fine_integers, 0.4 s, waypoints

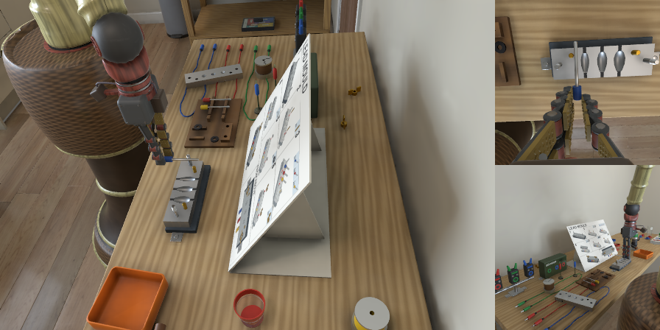R 413 -363 97, -1 1 -100, 11 -99 -1, 11. Camera 788 -916 672, -22 67 -71, 97 21 -10
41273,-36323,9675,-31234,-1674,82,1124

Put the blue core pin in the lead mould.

41331,-37704,7713,-31359,-1707,79,4
